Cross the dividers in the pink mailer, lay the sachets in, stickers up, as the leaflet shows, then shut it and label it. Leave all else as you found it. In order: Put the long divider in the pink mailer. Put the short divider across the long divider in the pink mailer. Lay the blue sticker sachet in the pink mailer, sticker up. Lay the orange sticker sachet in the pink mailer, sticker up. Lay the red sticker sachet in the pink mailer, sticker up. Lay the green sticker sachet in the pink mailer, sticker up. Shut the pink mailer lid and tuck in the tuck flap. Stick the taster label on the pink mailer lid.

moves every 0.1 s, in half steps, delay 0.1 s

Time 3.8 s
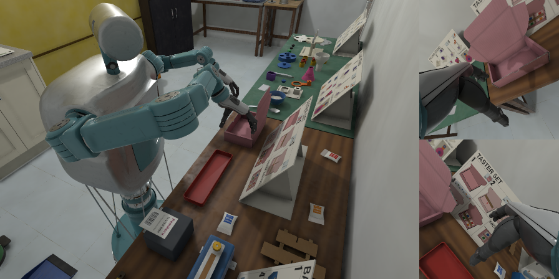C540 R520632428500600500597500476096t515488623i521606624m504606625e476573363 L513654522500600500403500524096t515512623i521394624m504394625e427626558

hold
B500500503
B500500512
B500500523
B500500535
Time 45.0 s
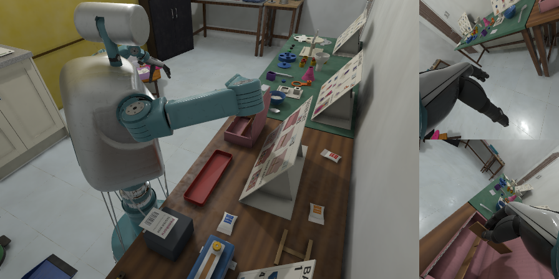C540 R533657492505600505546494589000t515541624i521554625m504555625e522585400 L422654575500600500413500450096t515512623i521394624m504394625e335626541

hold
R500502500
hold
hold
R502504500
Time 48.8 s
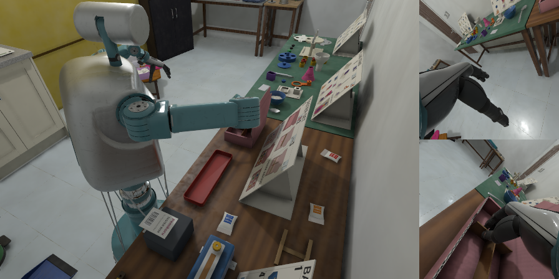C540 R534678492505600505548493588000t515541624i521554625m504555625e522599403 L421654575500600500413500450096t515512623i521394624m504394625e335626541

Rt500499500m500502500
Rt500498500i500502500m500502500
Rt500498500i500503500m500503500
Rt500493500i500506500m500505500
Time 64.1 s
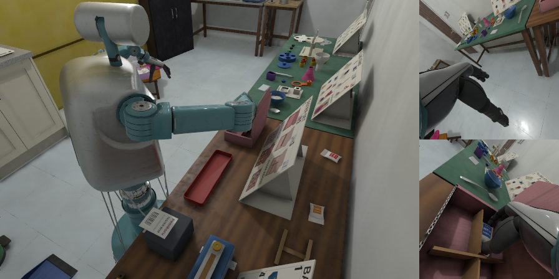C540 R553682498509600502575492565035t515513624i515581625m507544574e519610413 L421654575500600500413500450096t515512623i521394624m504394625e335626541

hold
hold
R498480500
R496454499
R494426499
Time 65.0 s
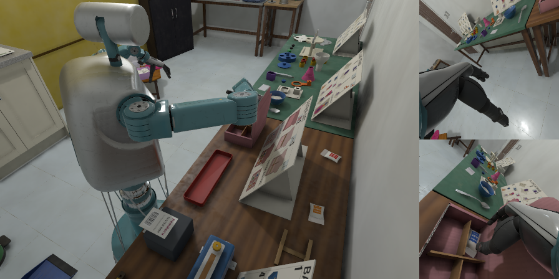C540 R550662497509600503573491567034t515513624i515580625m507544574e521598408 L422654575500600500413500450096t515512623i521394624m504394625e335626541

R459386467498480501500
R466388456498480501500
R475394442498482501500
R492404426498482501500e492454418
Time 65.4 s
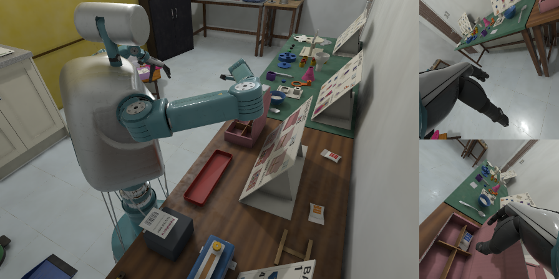C540 R542639490509600503564492577034t515513624i515580625m507544574e522585397 L421654575500600500413500450096t515512623i521394624m504394625e335626541

R509414414498482501500e486464410
R528428404497484503500
R542442399497486503500
R553454396498486501500
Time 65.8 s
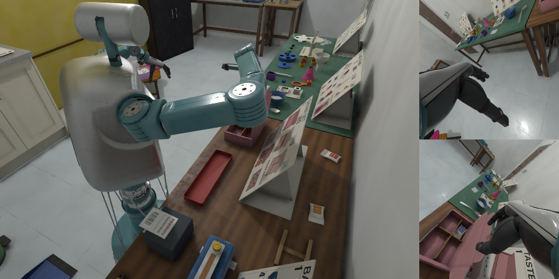C540 R543620473508600503554493584034t515513624i515580625m507544574e520578378 L421654575500600500413500450096t515512623i521394624m504394625e335626541

R559462395498486501500
R564470394498488501500e480510439
R567476397498490501500e483510452
R571480398498492501500e483508461
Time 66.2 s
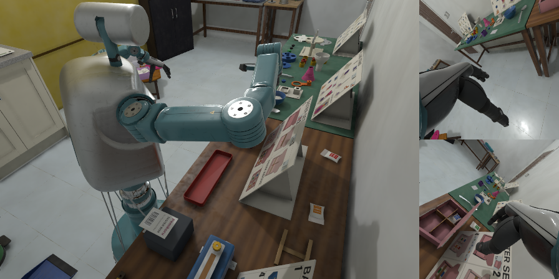C540 R555612451507600503545494589034t515513624i515580625m507544574e516580363 L421654575500600500413500450096t515512623i521394624m504394625e335626541

R572486401498492501500
R573494399498494501500
R573504399498496501500
R571520400498498501500
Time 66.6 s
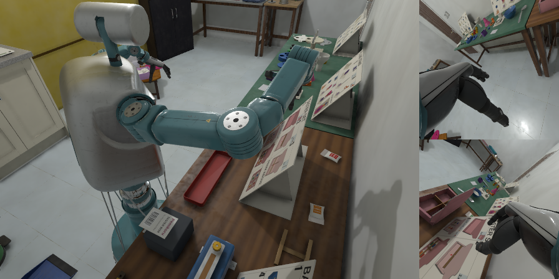C540 R570609430506600502540496591034t515513624i515580625m507544574e513583356 L421654575500600500413500450096t515512623i521394624m504394625e335626541

R564534401
R556548401498500501500e498514491
R547560403
R537566402498502501500
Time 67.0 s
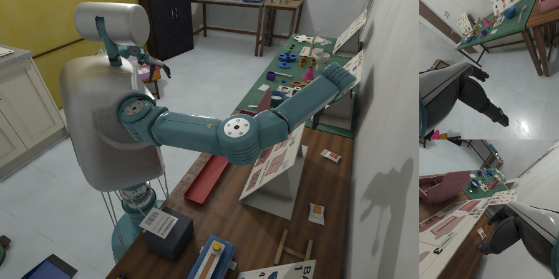C540 R583615409504600501539497592034t515513624i515580625m507544574e513586355 L422654575500600500413500450096t515512623i521394624m504394625e335626541

R529570402498504501500
R517570399500506502500
R506572401500508502500
R497582413500508502500
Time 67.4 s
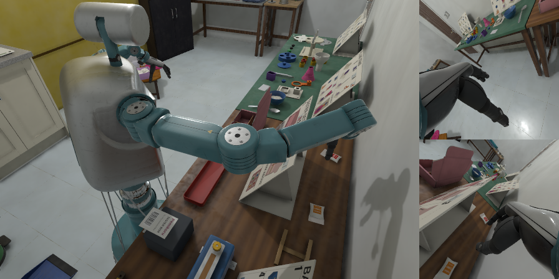C540 R590630388503600501541498591034t515513624i515580625m507544574e512592352 L422654575500600500413500450096t515512623i521394624m504394625e335626541

R492596432500508502500
R493608455500510502500
R494614474500510502500e492530490
R497606487500508502500
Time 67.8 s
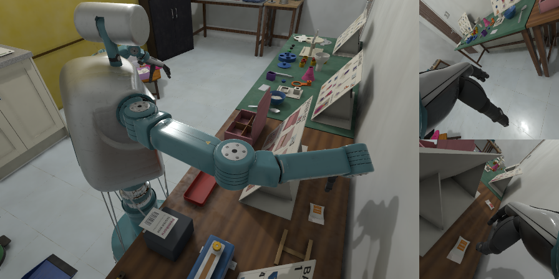C540 R589649373501600501547499588034t515513624i515580625m507544574e509599347 L421654575500600500413500450096t515512623i521394624m504394625e335626541

R498592493500508502500
R498574500
R500556500
R500532500
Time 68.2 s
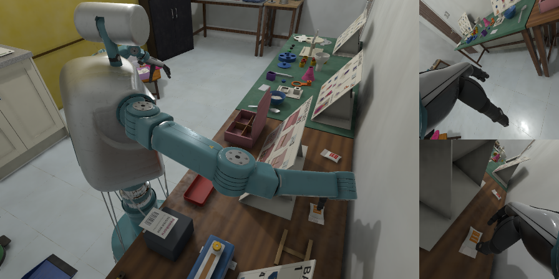C540 R588669371500600500552500586034t515513624i515580625m507544574e510605348 L422654575500600500413500450096t515512623i521394624m504394625e335626541

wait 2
R500500500
hold
R500502500t500494500i500506500
R502506500t500489500i500511500
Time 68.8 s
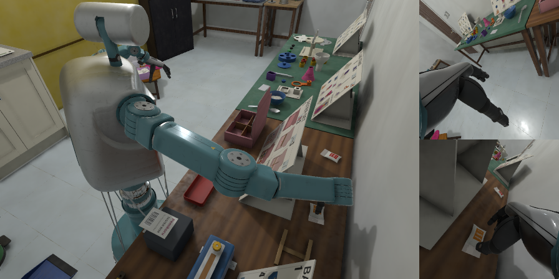C540 R588673371500600500552500586034t515513624i515580625m507544574e510607350 L421654575500600500413500450096t515512623i521394624m504394625e335626541

R502510500500502500500t500486500i500514500
R502514500
R502514500
R501514502
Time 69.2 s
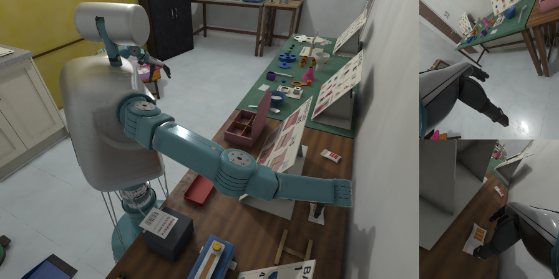C540 R588675371500600500552500585054t515500624i515594625m507544574e510608350 L422654575500600500413500450096t515512623i521394624m504394625e335626541

R502516500
R502516500
R502518500
R500522500
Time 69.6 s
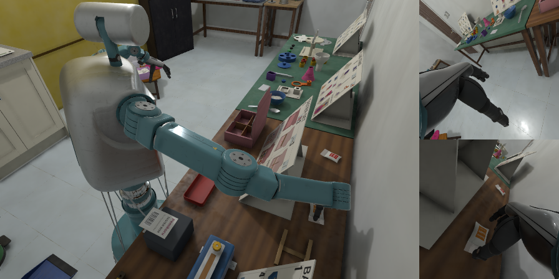C540 R589678371500600500552500585057t515498624i515595625m507544574e511610353 L421654575500600500413500450096t515512623i521394624m504394625e335626541

R500524500
R500522500
R500518500
R500512500
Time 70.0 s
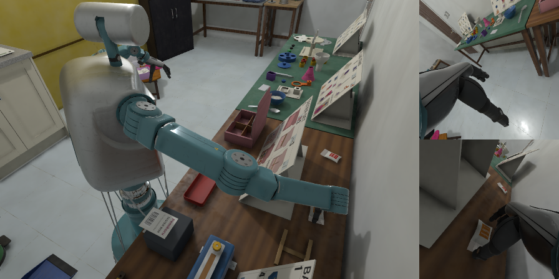C540 R589683372500600500552500585057t515498624i515595625m507544574e512613355 L421654575500600500413500450096t515512623i521394624m504394625e335626541

R500506500
hold
hold
hold
Rt500506500i500494500
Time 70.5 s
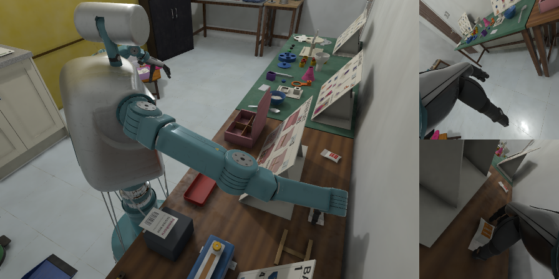C540 R589684372500600500552500585057t515498624i515595625m507544574e512614356 L421654575500600500413500450096t515512623i521394624m504394625e335626541

Rt500512500i500489500
Rt500512500i500488500
Rt500512500i500488500
Rt500511500i500488500
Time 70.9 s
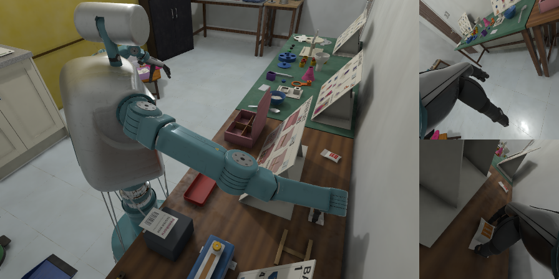C540 R589684372500600500552500585041t515508624i515585625m507544574e512614356 L421654575500600500413500450096t515512623i521394624m504394625e335626541

Rt500511500i500488500
Rt500510500i500488500
Rt500497500i500487500
Rt501499500i501492500
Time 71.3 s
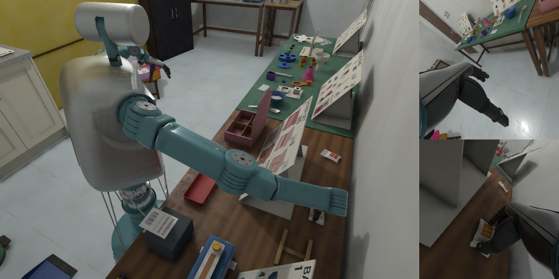C540 R589684371500600500552500585030t514514625i515574626m507544574e512614356 L421654575500600500413500450096t515512623i521394624m504394625e335626541

Rt501503500i501496499m500500498
R500502500t501507500i501498499m500500497
Ri500498499
Rm500500498
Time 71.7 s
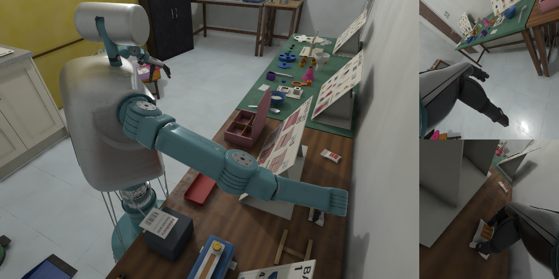C540 R589684371500600500552500585030t515512625i516570626m507544572e512614356 L421654575500600500413500450096t515512623i521394624m504394625e335626541

hold
hold
R500482500
R500456500
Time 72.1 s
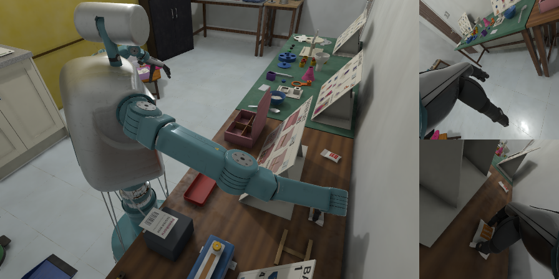C540 R589684372500600500552500585029t515513625i515570625m507544571e513614356 L421654575500600500413500450096t515512623i521394624m504394625e335626541

R500426500
R501408504t500504499i500497499
R503392513e492446475
R503382521e496446483
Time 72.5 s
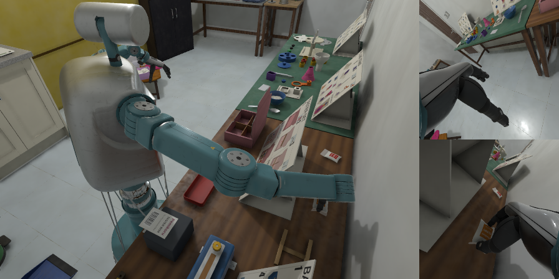C540 R589668372500600500552500585027t515515625i515569625m507544571e510607350 L421654575500600500413500450096t515512623i521394624m504394625e335626541

R502380533501500502500e500452494
R501384544e503460503
R499388553e508462508
R495392561e504460509
